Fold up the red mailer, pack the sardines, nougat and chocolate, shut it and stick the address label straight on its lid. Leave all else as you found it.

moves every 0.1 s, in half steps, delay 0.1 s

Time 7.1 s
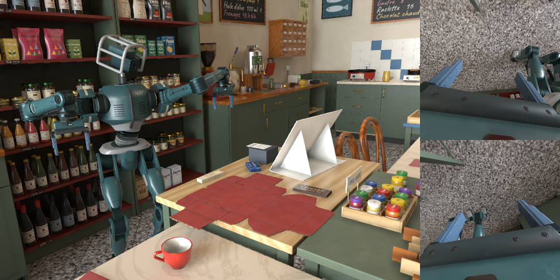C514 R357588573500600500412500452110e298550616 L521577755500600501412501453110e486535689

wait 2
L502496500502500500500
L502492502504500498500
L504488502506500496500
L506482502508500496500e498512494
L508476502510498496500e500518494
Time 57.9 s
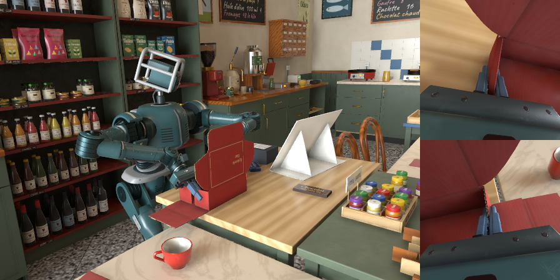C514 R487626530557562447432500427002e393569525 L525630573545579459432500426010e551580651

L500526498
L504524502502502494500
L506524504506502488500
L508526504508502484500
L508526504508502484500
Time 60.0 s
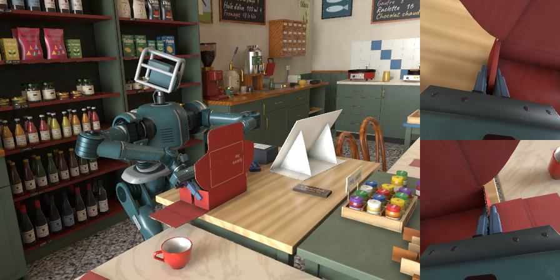C514 R487626530557562447432500427002e393568525 L525628573545579458432500427010e551579651

R502496494 L500502500500502500500
hold
hold
R500494500
R498464500
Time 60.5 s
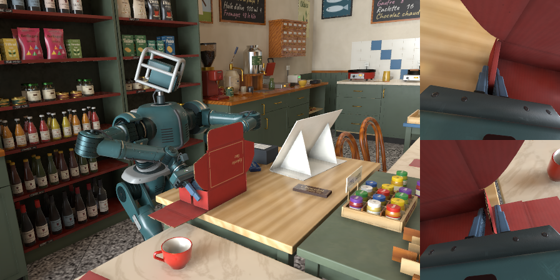C514 R487626529557562446432500427020e392568525 L525628573545579458432500427009e551579651

R492436496504502500500
R477444483520500501500
R459470471538498501496
R445490462552498502500
R437502458560498502496
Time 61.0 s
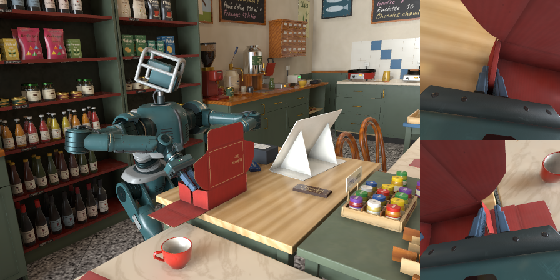C514 R481614524557572460432514428016e374568531 L525628573545579458431500427009e551579651

R435508456564498502500
R435510458564498502497
R437516460562498502500
R437524462560498502500
R439532462558496502500
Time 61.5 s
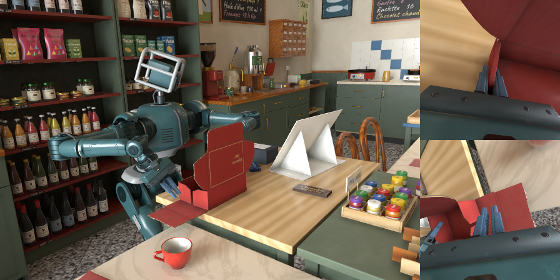C514 R463617512556583508432551447008e363574536 L525628573545579458432500427009e551579651

R441538462556496500492
R443542462556498502500
R447538464552500502500
R469522477530500501500
R490508492510500500500
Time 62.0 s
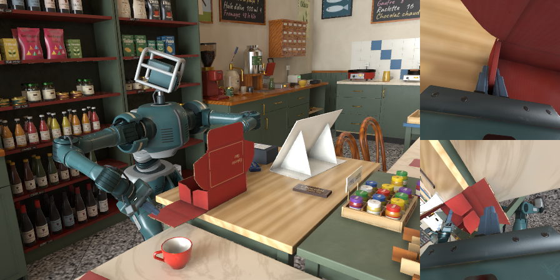C514 R447627502554569548432570477000e370575532 L525628573545579458432500427009e551579651

hold
R500500500
R500502500
R502510504 L500500500498500502500
R502520510 L500500500496500506500
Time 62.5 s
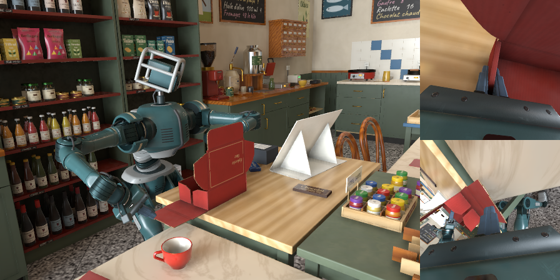C514 R447628502554568550432570478000e371575532 L525628573545579458432500427009e551579651

R502524512500502498500 L502498500494500506500
R502524512 L502498502494500506500
R507520518
R515516522502500500500 L500498500498500504500
R525510527
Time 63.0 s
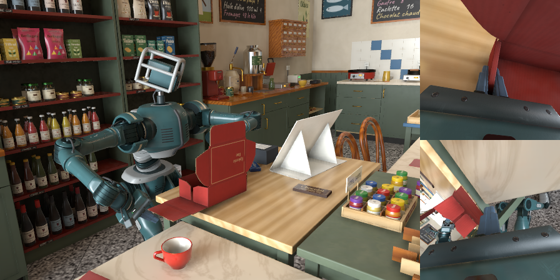C514 R449634507555567550433571479000e369576532 L525628574542579455432494427009e552580654

R531500531500500500510
R527482529498500498507
R521462523496498496516 L500500500500500498500
R517448521486490494500 L494500496502500496500
R515442520478482491522 L492502494504500496500
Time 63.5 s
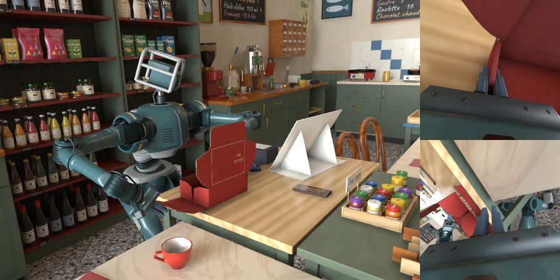C514 R455627513556568548435572473016e367575533 L525628574544579457432498427009e552579653

R519442523474478487500 L494502496504500496500
R525444525474478487520
R531450527474480487500
R537456531476482487520
R543464537478486489500
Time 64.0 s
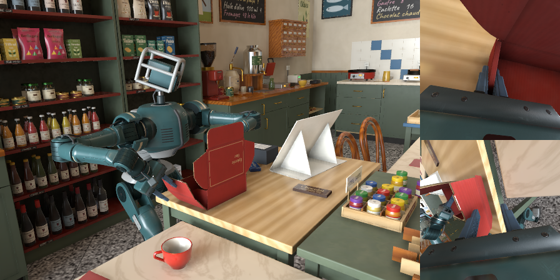C514 R463612521555572542452568446053e366574534 L525628573545579457431500428009e551579652

R551470544482488491513
R555482550488492492500
R553494550492498492500e516486492
R547510543494500494500
R541520537494500494500
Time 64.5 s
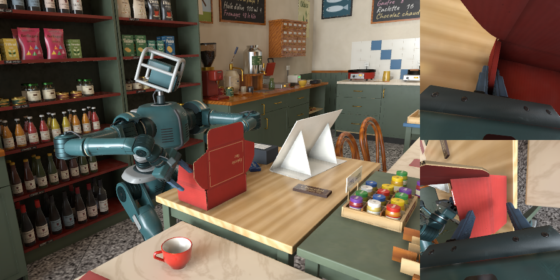C514 R476609533558573536460565435066e371571532 L525628573545579458431500427009e551579651

R535528531494500494500
R531530527492500496500
R525532519482506503500
R520532511470510511493
R514530504459516519500
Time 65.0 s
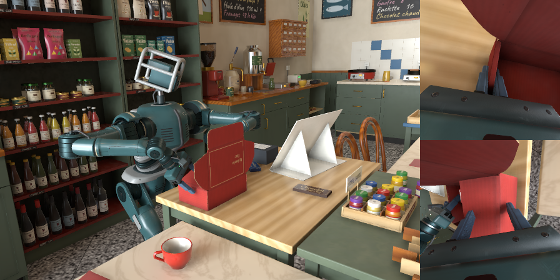C514 R484617540559578523457554428062e377569529 L525628573545579458432500427009e551579651

R508530498453520525490e550460488
R506532494451522525500
R506536492453522521486
R504534486458522513500
R502534486464518505490 L496502496
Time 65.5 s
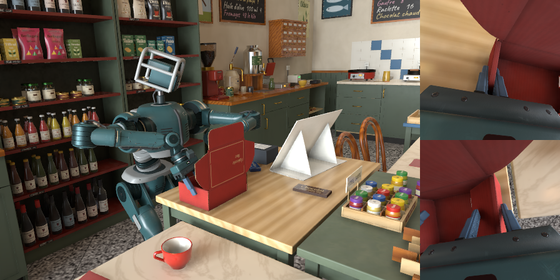C514 R485624537543586473435509425040e393560526 L525628574546578459432501426009e551579651

R503526482474510499485
R503516478484506494478
R503506480490502492500
R501504480494502496490
R500504484496504500490
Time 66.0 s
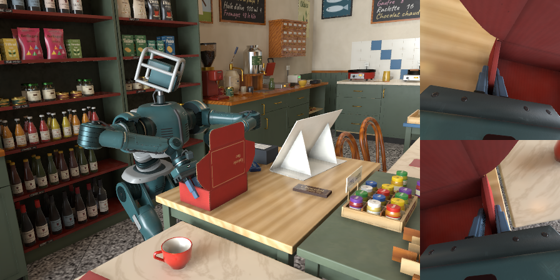C514 R485626534546579460432502426019e394562526 L525628574547578459433501426009e551579651

R500504488496504502490
R500504490496504504491
R500504492496506504491
R500504492496506504492
R500506494496504504493
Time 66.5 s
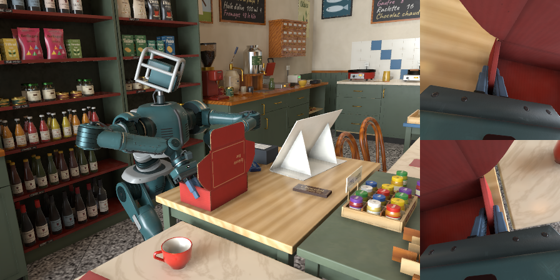C514 R485626533546579459432502427014e394562526 L525628573547578460434501425009e551579650

R500506494496504504493
R500506494496504504493
R502506496496504506494
R502506496498504504495
R502506496500504504495
